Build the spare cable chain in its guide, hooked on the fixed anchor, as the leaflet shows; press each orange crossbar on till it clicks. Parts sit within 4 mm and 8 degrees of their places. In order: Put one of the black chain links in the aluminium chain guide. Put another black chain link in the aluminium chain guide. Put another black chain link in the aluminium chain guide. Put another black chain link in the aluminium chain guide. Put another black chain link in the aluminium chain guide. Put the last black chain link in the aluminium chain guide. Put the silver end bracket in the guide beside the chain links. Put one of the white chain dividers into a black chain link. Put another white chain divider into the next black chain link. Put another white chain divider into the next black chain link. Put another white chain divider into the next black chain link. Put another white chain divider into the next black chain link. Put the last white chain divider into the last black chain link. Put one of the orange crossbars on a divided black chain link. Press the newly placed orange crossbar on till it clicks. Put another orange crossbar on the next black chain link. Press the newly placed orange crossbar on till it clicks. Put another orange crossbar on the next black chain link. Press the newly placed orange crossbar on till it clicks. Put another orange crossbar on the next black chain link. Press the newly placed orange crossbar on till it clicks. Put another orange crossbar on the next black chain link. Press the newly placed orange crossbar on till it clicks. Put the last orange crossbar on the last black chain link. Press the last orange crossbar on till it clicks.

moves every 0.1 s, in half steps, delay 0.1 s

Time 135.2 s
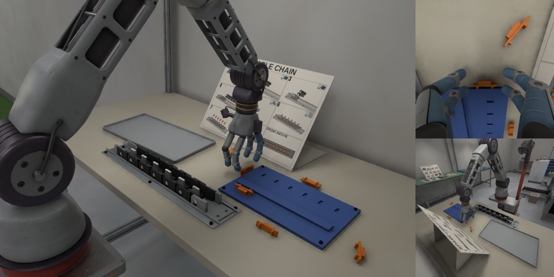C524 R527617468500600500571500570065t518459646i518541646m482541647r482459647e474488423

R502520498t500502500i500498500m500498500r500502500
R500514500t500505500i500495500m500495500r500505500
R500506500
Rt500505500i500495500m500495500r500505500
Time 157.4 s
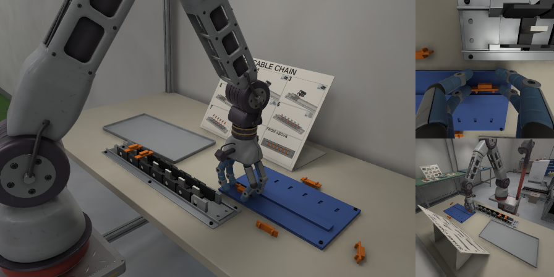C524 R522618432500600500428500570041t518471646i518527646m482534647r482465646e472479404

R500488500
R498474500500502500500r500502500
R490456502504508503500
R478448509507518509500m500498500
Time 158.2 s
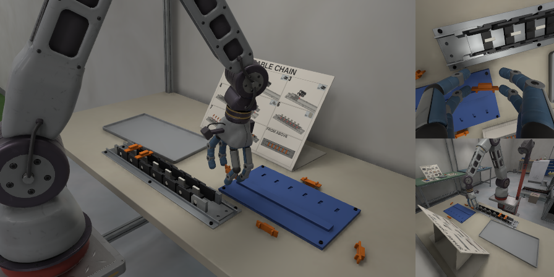C524 R511606437486598513453482586051t518467646i518534646m482535647r482465647e464474399

R417492540516566553500r500503499
R417492540511564558500m500496499r500504499
R419492538509560562500
R421494539504558565500
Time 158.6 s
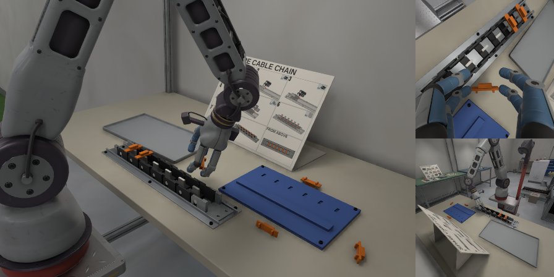C524 R493604446461585535507465593051t518467646i518534646m482535647r482466647e465474399

R423494539500554569500
R425496539497550572500
R428496538495544574500
R432500534493538574500m500496499r500505499
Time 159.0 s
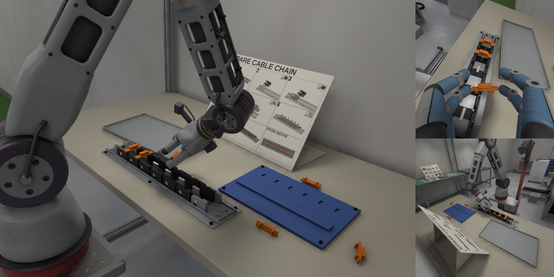C524 R477602454442561553555481582051t518467646i518534646m482534647r482466647e472478401

R443510528493528562500
R459520520495518548500m500495499
R476524511496510528500m500495500r500505500
R491522505498504512500
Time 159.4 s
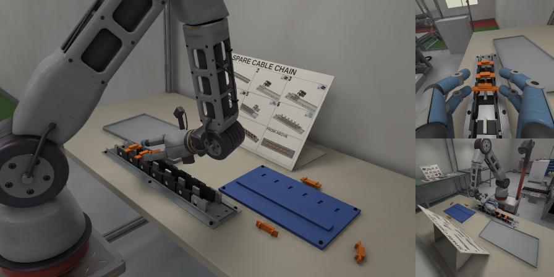C524 R466604460432539562570510570051t518467646i518534646m482535646r482466646e483487408

R496512501
R500506500m500494499
hold
hold
hold
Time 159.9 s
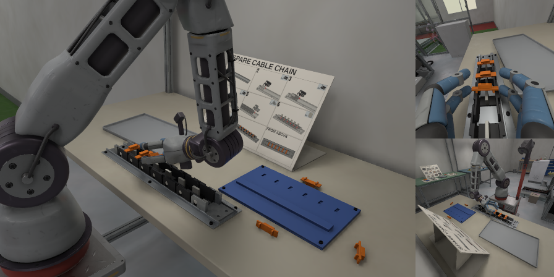C524 R466606460432537563571512570051t518467646i518534646m482534647r482466647e486490410

R500502500
R500504498502502498500
R501508496
R501510496m500494499r500506499
R502508498
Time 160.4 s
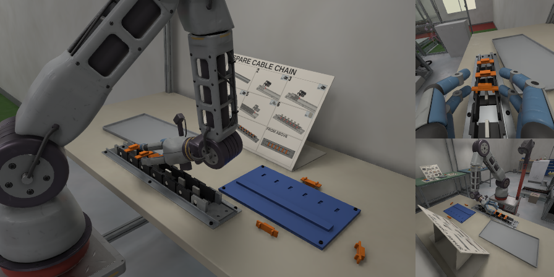C524 R466607460432537564571511569051t518467646i518534646m482534647r482466647e487491410

R503504496
R504502499
R504502501502500498500
R502506500509500491500
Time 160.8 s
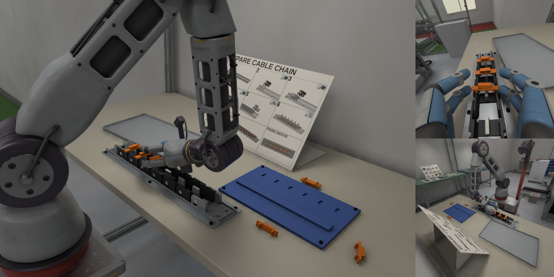C524 R466608459432537564571511569051t518467646i518534646m482534646r482466647e488492410

R499508496517500484500r500507498
R497510493512500486500m500493499
R499510494
Rm500493500
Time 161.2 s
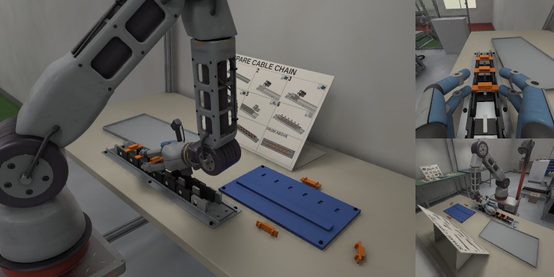C524 R466609458435537567572500570051t518467646i518534646m482534646r482466646e489493409

Rr500506499
hold
hold
Rt500496500i500504500m500497499r500502500
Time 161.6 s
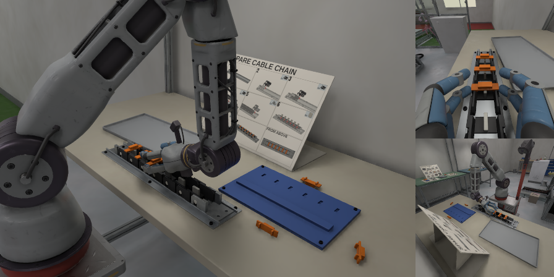C524 R466610458436538567572499570051t518467646i518534646m482534647r482466646e490493409

Rt500492500i500507500m500501499r500498500
Rm500502499r500496500
Rm500503499r500496500
Rm500503500r500495500
Rm500504500
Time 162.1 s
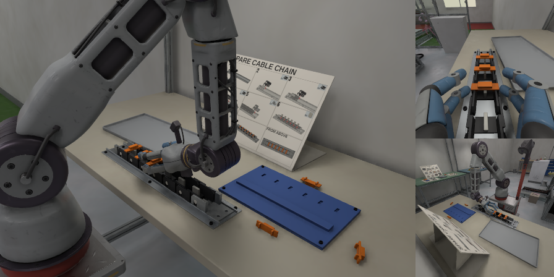C524 R466610458436538567572499570065t518459646i518540646m482536646r482463646e490493409

R500492500
R500478500m500503500
R500472500t500504500i500496500m500496500r500504500
R500476502500500502500t500507500i500493500m500492500r500508500
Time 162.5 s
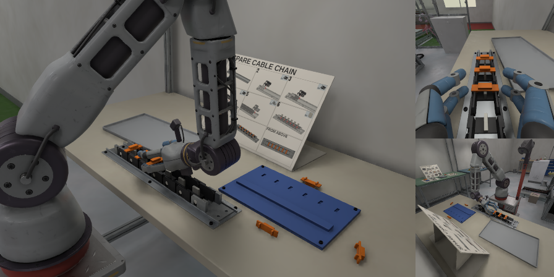C524 R466608458436538567572499570066t518459646i518540646m482540646r482460646e488491408

R500484502t500510500i500490500m500488500r500511500
Rt500511500i500489500m500488500r500512500
Rt500501500i500499500m500499500r500501500
Rt500508499i500488498m500488498r500512498
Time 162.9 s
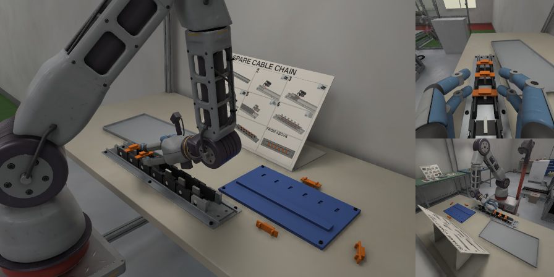C524 R466604458435537567572500570047t518469646i518532646m482530646r482470646e485489407

Rt500501500i500499500m500499500r500501500
Rt500504500i500496500m500497500r500504500
Rt500504499i500494499m500494499r500506499
Rt500515495i500479493m500479493r500521493
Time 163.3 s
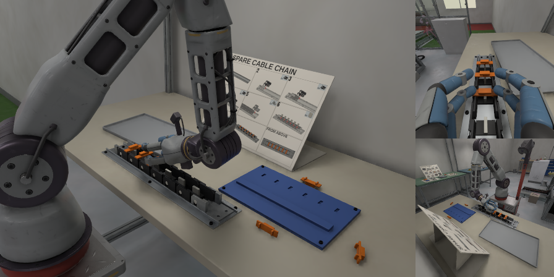C524 R466604458435537567572500570038t518473646i518526646m482525646r482475646e486489407

Rt500501501i500499501m500500501r500500501
Rt500497502m500506502
Rt500493503m500512504
R500502500500502500500i500505501
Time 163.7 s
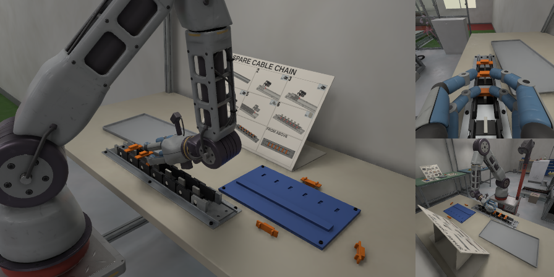C524 R466604458435537567572500570026t518478646i518520645m482519645r482481645e486489407

R500504500
R500508500r500499500
R500512500
R502514500
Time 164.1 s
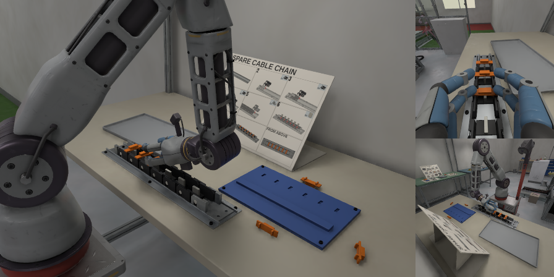C524 R466605458436537567572500569033t518475647i518524647m482524647r482476647e486489407

R502514500
R500514500
R500516500
R500516500
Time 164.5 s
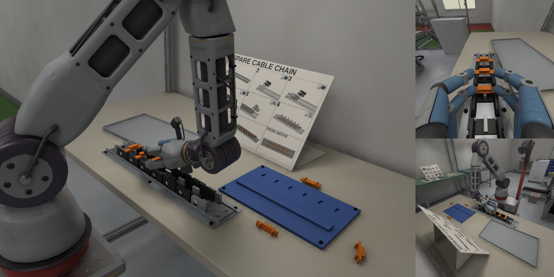C524 R466607458436537567572500569033t518475647i518524647m482525647r482476646e488491408

R500516500
hold
Rr500498501
hold
R500510500
R502498500
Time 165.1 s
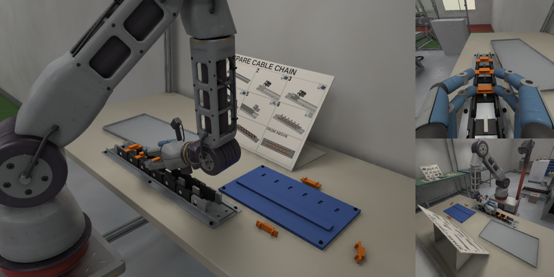C524 R466608458436536568572500569033t518475647i518524647m482525646r482476646e489492408

R511482494490502499500
R525466480480508499500
R548466463465516501500t500497500i500503500m500503500r500497500
R571480448451526501500t500493500i500507500m500507500r500494500
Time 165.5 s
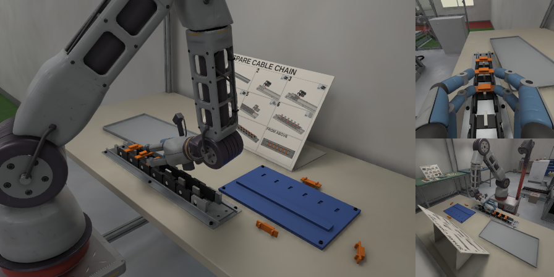C524 R469604457437541566574504567033t518475647i518524647m482525647r482475647e484487405

R586492438443534500500t500490500i500510500m500510500r500491500
R591496433441542499500t500489500i500512500m500511500r500489500
R593500431442546497500t500490500i500511500m500511500r500489500
R596500430446550494500
